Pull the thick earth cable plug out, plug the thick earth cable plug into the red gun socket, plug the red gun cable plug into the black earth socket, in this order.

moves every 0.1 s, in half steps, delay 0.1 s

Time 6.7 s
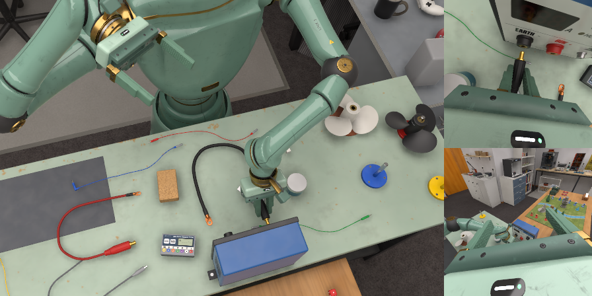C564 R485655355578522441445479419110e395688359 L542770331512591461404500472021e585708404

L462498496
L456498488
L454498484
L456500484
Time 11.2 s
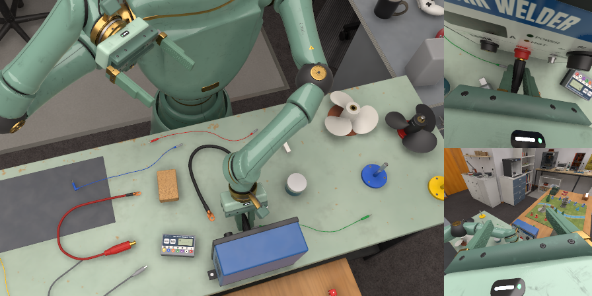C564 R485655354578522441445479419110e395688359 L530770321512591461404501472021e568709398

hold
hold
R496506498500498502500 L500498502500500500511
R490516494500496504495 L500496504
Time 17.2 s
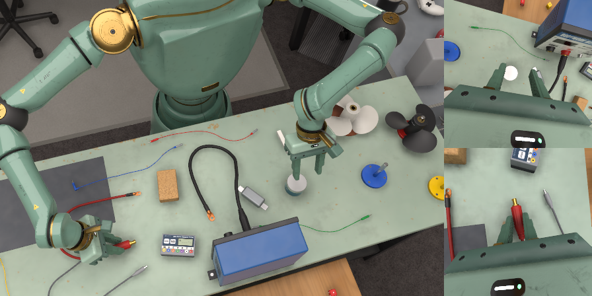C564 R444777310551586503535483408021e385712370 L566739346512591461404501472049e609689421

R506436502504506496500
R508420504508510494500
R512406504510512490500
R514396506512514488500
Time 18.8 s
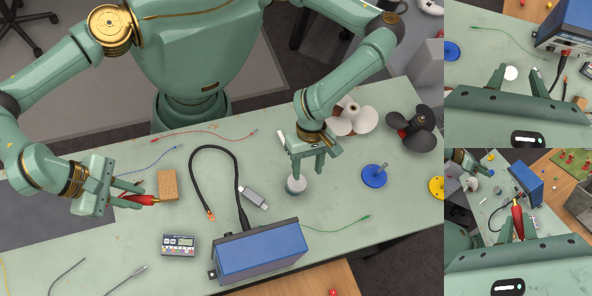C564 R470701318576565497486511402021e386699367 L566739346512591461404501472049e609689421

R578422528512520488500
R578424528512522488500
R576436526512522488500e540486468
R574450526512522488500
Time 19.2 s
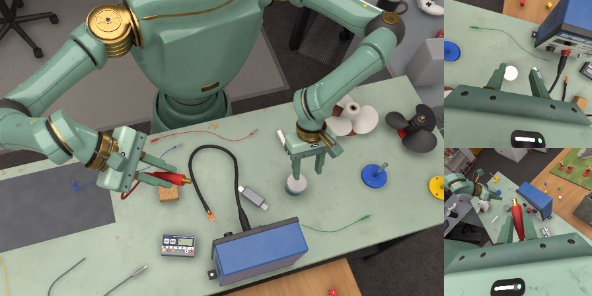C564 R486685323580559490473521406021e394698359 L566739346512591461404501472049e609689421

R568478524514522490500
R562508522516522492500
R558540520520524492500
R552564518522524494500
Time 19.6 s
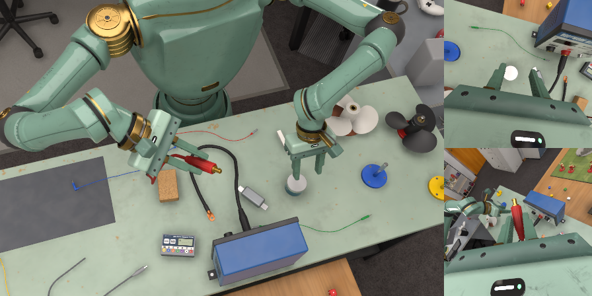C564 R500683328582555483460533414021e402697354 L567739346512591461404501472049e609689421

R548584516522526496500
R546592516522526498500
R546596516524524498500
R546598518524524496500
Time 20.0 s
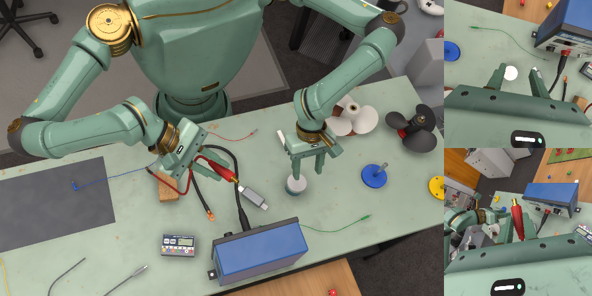C564 R511701331579556477447547430021e405704353 L566739346512591461404501472049e609689421

R544598516522526496500
R544598518522526498500
R546598518524526498500
R546596518524526498500
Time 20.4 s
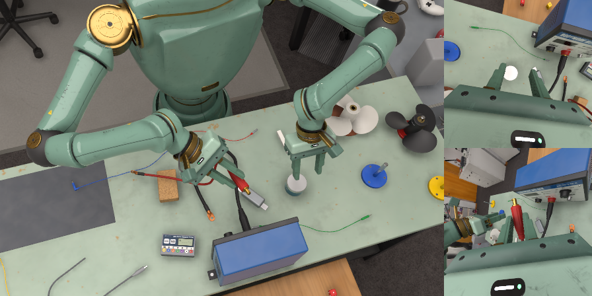C564 R520722335576559473437559449021e411715352 L566739347512591461404501472049e609689421

R544596516522524498500
R542594514520522498500
R538588508516518498500
R536580504514514498500
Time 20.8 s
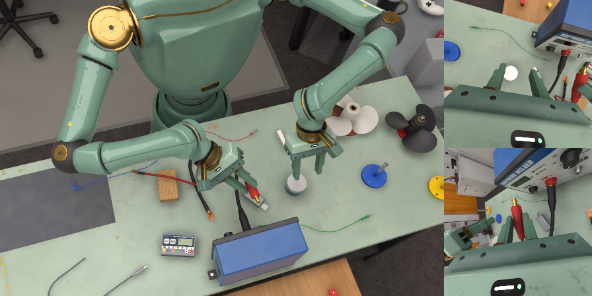C564 R530742338573562470432566470021e421727353 L566739346512591461404501472049e609689421

R532574496510510498500e530540512
R528568492506508500500e524532512
R522560488
R518552488
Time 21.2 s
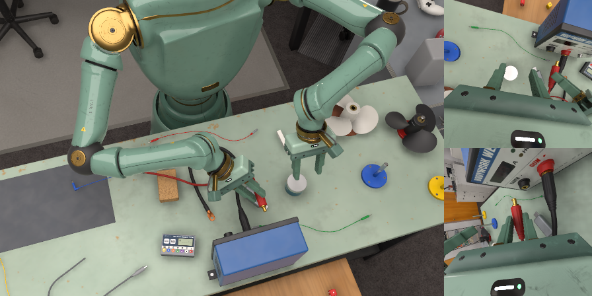C564 R537757337572563470431569479021e427737356 L567739346512591461404501472049e609689421

R516542488
R512532488
R508522492
R504514496
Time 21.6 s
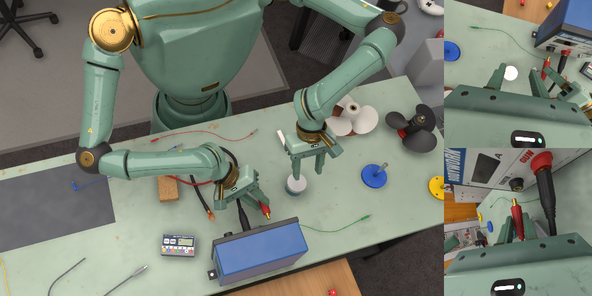C564 R540765335571563470430569479021e430741358 L567739346512591461404501472049e609689421

hold
hold
hold
hold
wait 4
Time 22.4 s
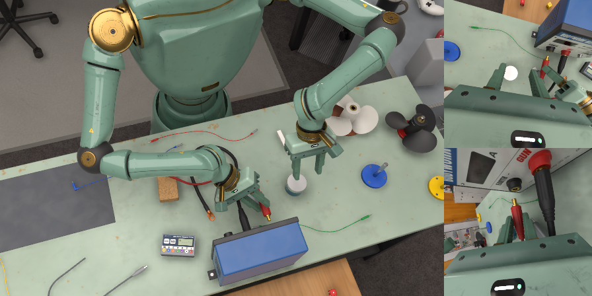C564 R540767334571563470430569479021e431742359 L566739347512591461404501472049e609689421

hold
R498498496
R496500492
R496502490
R496502490
hold
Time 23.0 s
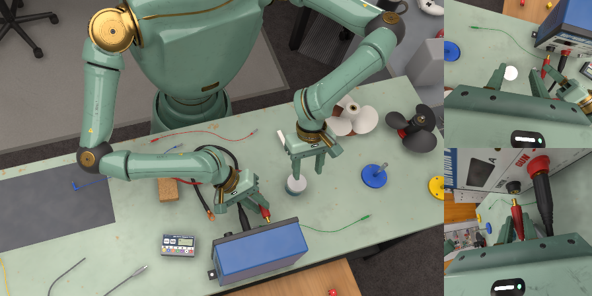C564 R540767333571563470430569479021e431742359 L566739346512591461404501472049e609689421

R498500498
hold
hold
hold
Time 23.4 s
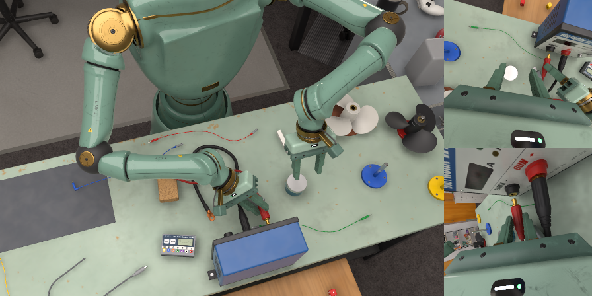C564 R540767332571563470430569479021e430742359 L566739347512591461404501472049e609689421

hold
hold
hold
R500498498502502500500
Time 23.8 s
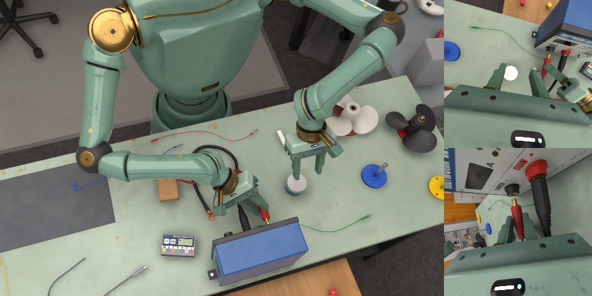C564 R540767332571563470430569479021e430742359 L566739347512591461404501472049e609689421

R502498492
R502498490
R502498490
R502498492
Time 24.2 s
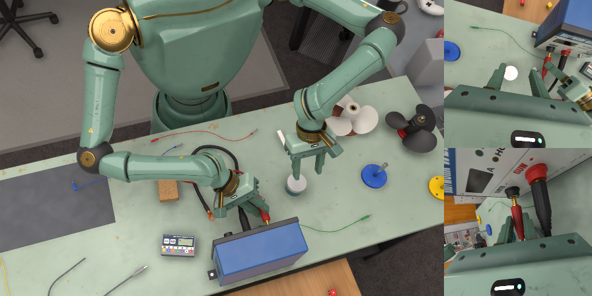C564 R540767331571563470430569480021e431741358 L566739347512591461404501472049e609689421

R502498492
R502500492
R502498488
R502498488
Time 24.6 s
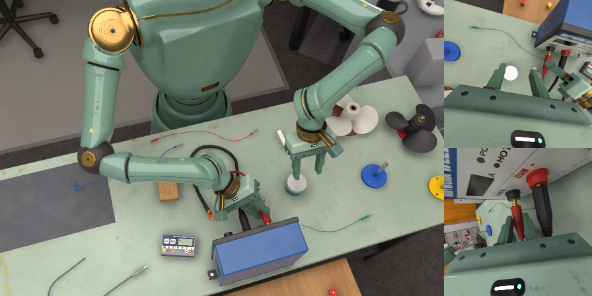C564 R540767329571564470430569480021e432741358 L567739347512591461404501472049e609689421

R502498488
R502498488
R502498488
R502498486
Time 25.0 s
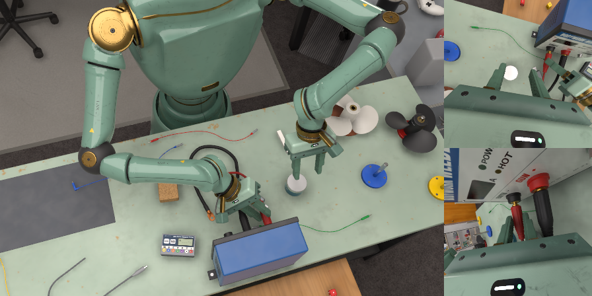C564 R541767328571564471430569480021e432741358 L566739347512591461404501472049e609689421

R504498484
R504500484
R504500482
hold
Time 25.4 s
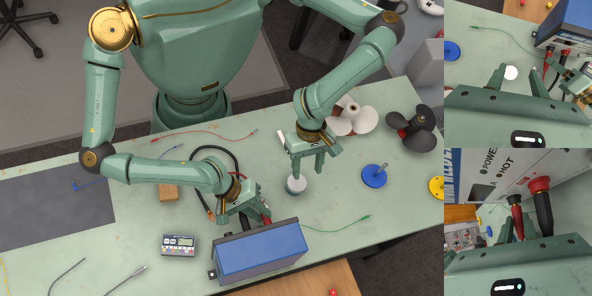C564 R541767327571564471430569480021e433740357 L566739347512591461404501472049e609689421

hold
hold
R500500498500502500500
R498498498498502500500
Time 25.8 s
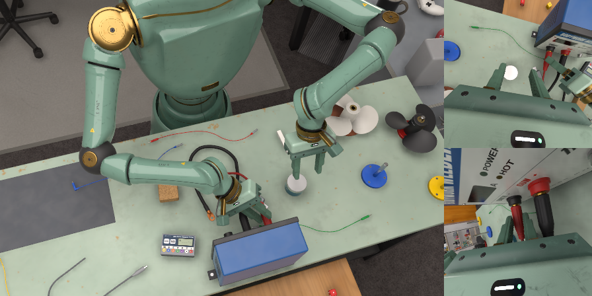C564 R541767327571564471430569480021e433740357 L566739347512591461404501472049e609689421

hold
hold
hold
hold
R498498502
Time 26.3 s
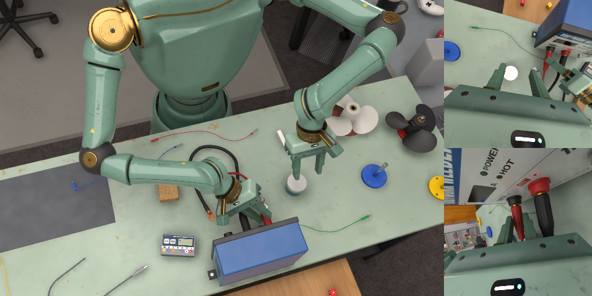C564 R541767327571564470430569480021e433740357 L567739347512591461404501472049e609689421

R498498504
hold
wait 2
R498498504500500500510
hold
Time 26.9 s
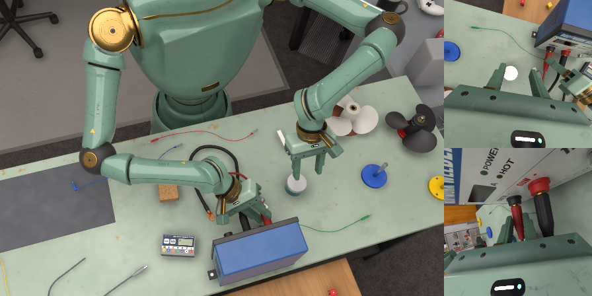C564 R541767327571564470430569480021e433741358 L567739346512591461404501472049e609689421

hold
hold
R496496502
R490492506
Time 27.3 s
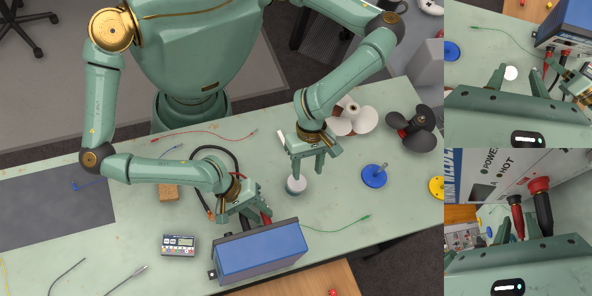C564 R541767327571564470430569480031e433741358 L566739347512591461404501472049e609689421

R478480510
R466468514
R456454518500500498507
R450442522
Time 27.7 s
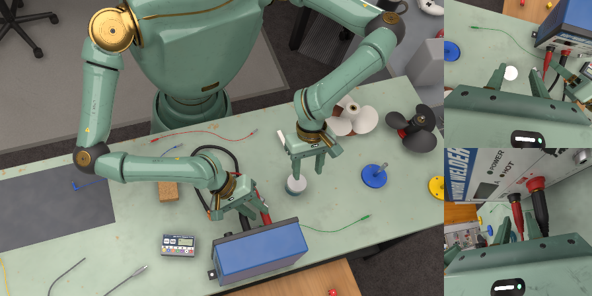C564 R537763329571564470430569480031e428739357 L566739346512591461404500472049e609689421

R448434524502500500509
R450428522
R460440518500500500503
R472456512
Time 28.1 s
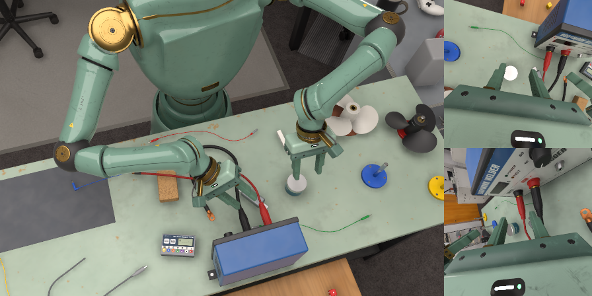C564 R526750333571563470430569481047e418733357 L566739347512591461404500472049e609689421

R484476508
R494488502
hold
hold
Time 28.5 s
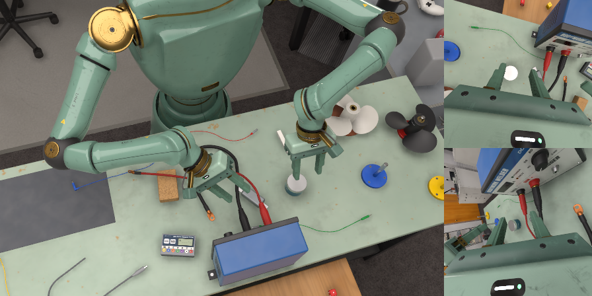C564 R522744335571563469430569480050e414730356 L566739347512591461404501472049e609689421

R500500502
hold
hold
hold
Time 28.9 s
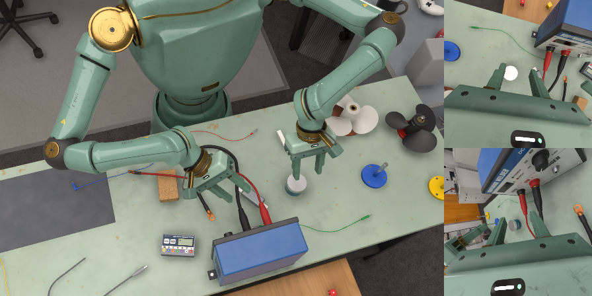C564 R522744335571563470430569480050e415730356 L566739347512591461404501472049e609689421

hold
hold
hold
hold
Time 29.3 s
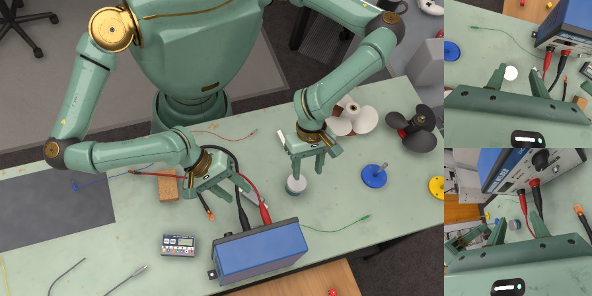C564 R522744335571563470430569480050e415730356 L566739347512591461404501472049e609689421

done
